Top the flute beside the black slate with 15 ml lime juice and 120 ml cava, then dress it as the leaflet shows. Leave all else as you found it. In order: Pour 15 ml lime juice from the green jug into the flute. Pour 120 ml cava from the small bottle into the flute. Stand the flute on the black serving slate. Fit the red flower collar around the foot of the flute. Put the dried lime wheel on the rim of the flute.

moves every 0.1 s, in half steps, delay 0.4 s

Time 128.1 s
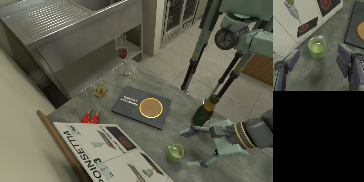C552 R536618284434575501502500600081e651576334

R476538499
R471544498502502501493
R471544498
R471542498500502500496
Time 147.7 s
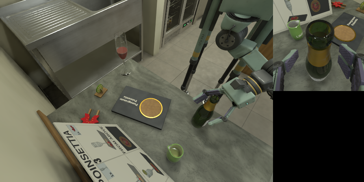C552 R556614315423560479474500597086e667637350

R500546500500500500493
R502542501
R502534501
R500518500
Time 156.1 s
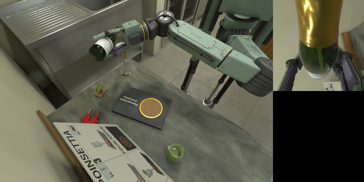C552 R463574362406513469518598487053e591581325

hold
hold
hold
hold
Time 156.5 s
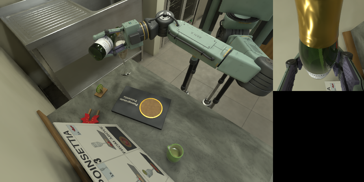C552 R463573362406512468517597486053e591580325

hold
hold
hold
hold
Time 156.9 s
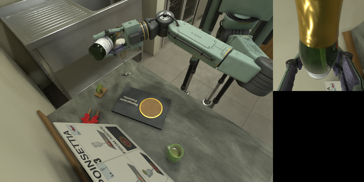C552 R463573362406512468517597486053e591581325

hold
hold
hold
hold
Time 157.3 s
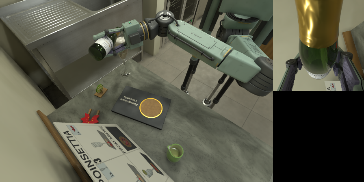C552 R463573362406512468517597486053e591581325

hold
hold
hold
hold
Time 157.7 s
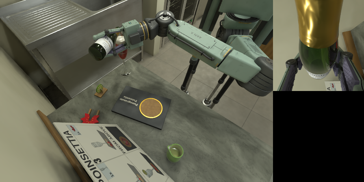C552 R463573362406512468517597486053e591581325

hold
hold
hold
hold
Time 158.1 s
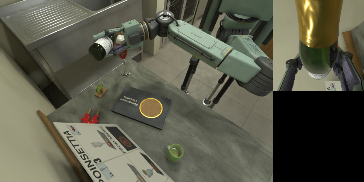C552 R463573362406512468517597486053e591581325

R499506502507500498500
R499514502514502495500
R500524500520502493500
R501530498526500490500
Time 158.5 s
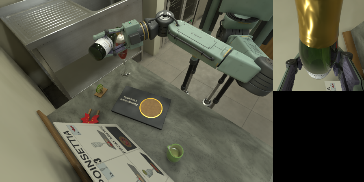C552 R463573362406512468517597486053e591581325

R502532501529500489500
R500532503529500489500
R500532503529500489500
R501532506529500489500
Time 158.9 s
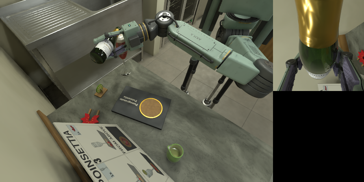C552 R463577362406520471521598497053e591582325

R502528504527500491500
R503524502529500489500
R502520501529500489500
R500518500529500489500
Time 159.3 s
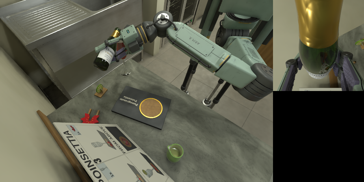C552 R463585362409533477529594518053e590586324

R500518500529500489500
R500518500527500491500
R500514500522500494500
R502508501516500495500
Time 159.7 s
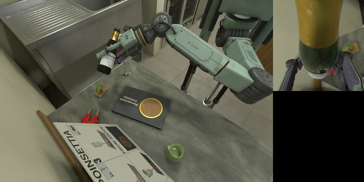C552 R464590363412544485536585537053e590590324

hold
R500500500
hold
hold
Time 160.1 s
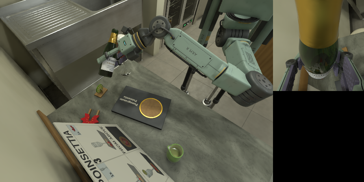C552 R463594363414551494541574552053e589594324

hold
hold
hold
hold
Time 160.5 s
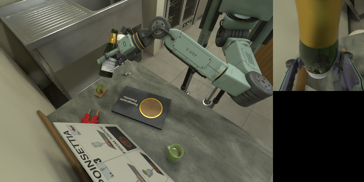C552 R463594363415552495542573554053e589595324

hold
hold
hold
hold
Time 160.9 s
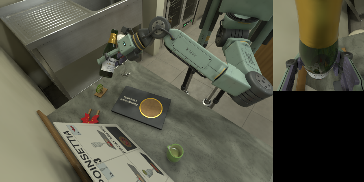C552 R463594363415552495542573554053e589595324

R517502491504496501500
R539508479508492499500
R562512465513488500500
R576516457517484501500
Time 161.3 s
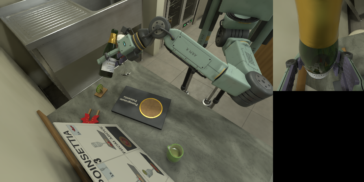C552 R463594363415552495542573554053e589595324

R586520450520482500500
R588520449522480502500
R589520447524478501500
R589520447524478501500
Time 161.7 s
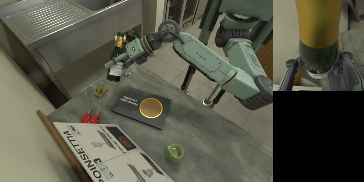C552 R473596357415553493538569562053e596597322

R589522447526476500500
R589524447527476501500
R589524447527476501500
R589524450527478501500
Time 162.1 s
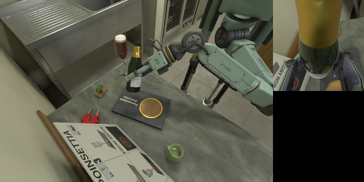C552 R492601346416553489526558577053e616607321

R591526451527478501500
R591526454526478500500
R593526455526478500500
R593526458524480501500e566552556
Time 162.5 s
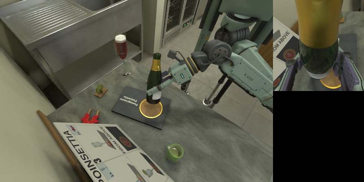C552 R511606335418554485510541590053e635618326

R595528459524480501500
R593528461527478501500
R589530463526480500500
R580530468523482500500
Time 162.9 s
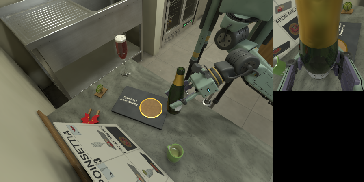C552 R531611325419557482495523597053e652628336

R553534480516488499500
R526536490508494499500
R508534496
R503528500
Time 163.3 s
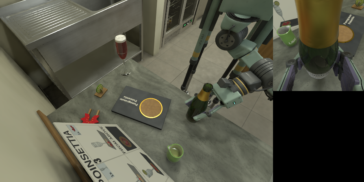C552 R551618317421559481480505598053e664638349

R500514500
hold
hold
hold
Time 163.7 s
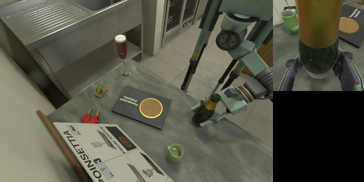C552 R556625315422560481476500597053e668644356

R500500500500500500528
hold
hold
hold
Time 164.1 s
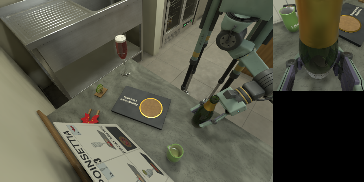C552 R556626315423560481476500597053e668645357

hold
hold
hold
hold
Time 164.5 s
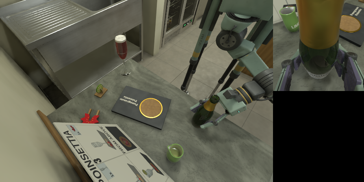C552 R556626315423560481476500597068e668645357

hold
hold
R509482502
R518462506
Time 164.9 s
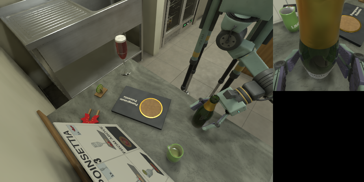C552 R556626315423560481476500597081e668645357

R522440507
R515426507498504499500
R479424501500512497500
R439432501501520496500
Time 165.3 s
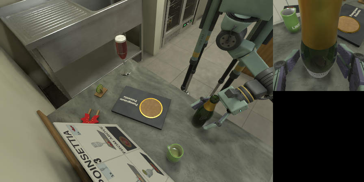C552 R557624315423560481476500597081e668644357

R417438506502524494500
R414442520499524494500
R418448538498522496500
R421454553500520497503
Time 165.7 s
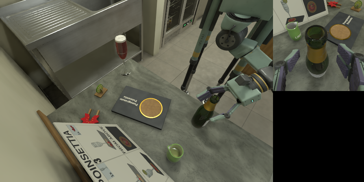C552 R556609316423562486482500598081e669633350

R428464563500518497500
R430470575500518497500
R435478584500516500500
R442486584500512500500
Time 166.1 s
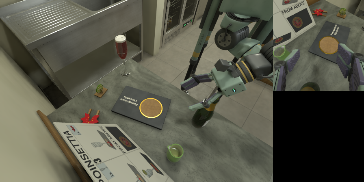C552 R538597322424565499499501600081e655615334

R444492588502510501500
R446496590500508503500e442476483
R445498591500506503500e438476485
R445502591500504503503
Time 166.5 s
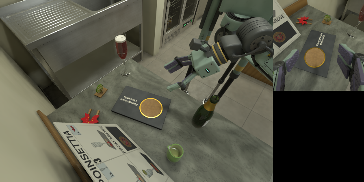C552 R523591339426567508512500599084e642605326

R442504592500502503503
R444508586502500504500
R441508586502500504500
R439508582501498506500
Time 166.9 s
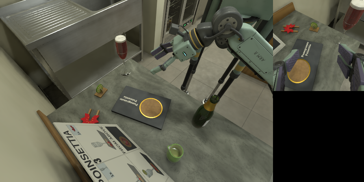C552 R511590358426566512517500599084e629598323

R436510582501498506500
R438512574501496506500
R449508556501496506500
R466506534
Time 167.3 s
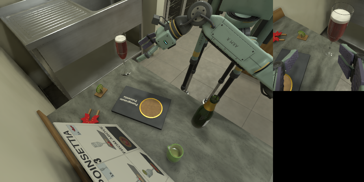C552 R498591377425565513517500599087e614590321

R483502515500500503500
R495500504
hold
hold
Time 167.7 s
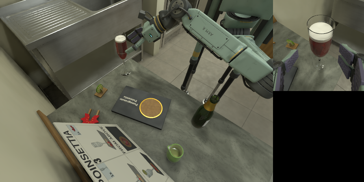C552 R486593392422562511514500599087e597582324

R487510500500500500496
R473518502500500500489
R465524503
R463526502502498501488
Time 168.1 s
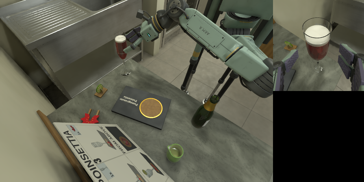C552 R485594393422561511514500599087e594581324

R466524502
R473520502500500500500
R485512503
hold
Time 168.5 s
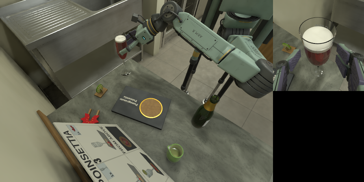C552 R479598393422561511514500599074e591583325

hold
R501500498500500500473
hold
hold
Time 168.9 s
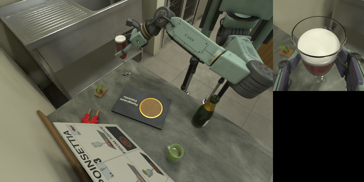C552 R474601394422561511514500599072e586584326

hold
hold
hold
hold
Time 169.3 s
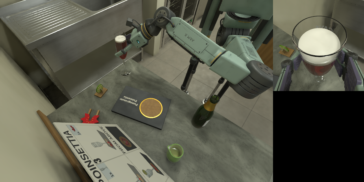C552 R474601393422561511514500599061e586584326

hold
R500482500
R501464498
R505450491
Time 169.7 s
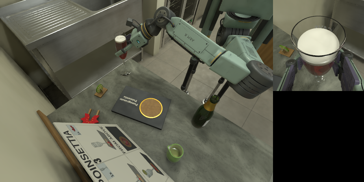C552 R474601393422561511514500599053e586584326

R512448479
R523464454
R532486436500502500500
R535496428e563538480
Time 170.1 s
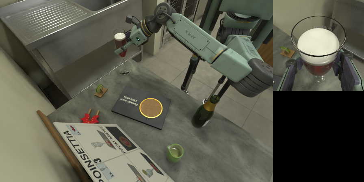C552 R475597393422561511514500599053e586583326

R536498427
R535500428500500500500
R535500428500502500500
R536502427
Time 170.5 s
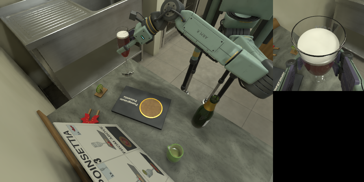C552 R480591382422561512515500599053e594582324

R538502428
R539500429
R538500431500502500500
R539498429
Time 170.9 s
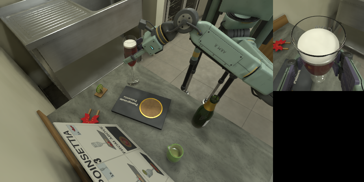C552 R488591367422561513516500599053e607590321

R541498431
R541496433
R540496435
R533496447
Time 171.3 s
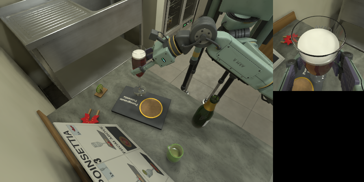C552 R496591351422561514517499599053e619597321

R524496463
R512498481500502500500
hold
R500498500
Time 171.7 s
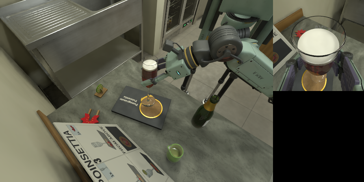C552 R505591337422561514517499599053e628602322

hold
hold
hold
R500508500
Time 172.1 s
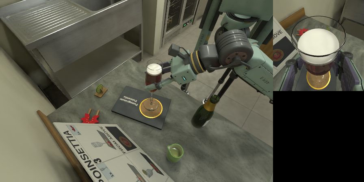C552 R507591333422561515518499598053e630604323

R500518500
R502524501
R500524503498498499500
R500522503
